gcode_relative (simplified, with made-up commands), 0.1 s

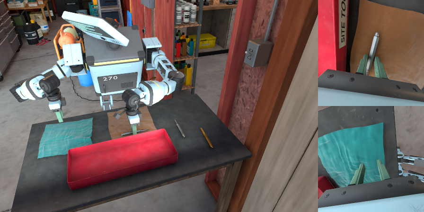R 404 -345 80, 0 0 -100, -100 -1 0, 36. L 548 21 18, 1 0 -100, -100 -4 -1, 21. Base. Camera 1428 -81 782, -79 22 -57, 27 96 0

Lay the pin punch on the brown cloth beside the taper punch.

T2 G91 G1 X0.0 Y0.1 Z13.0
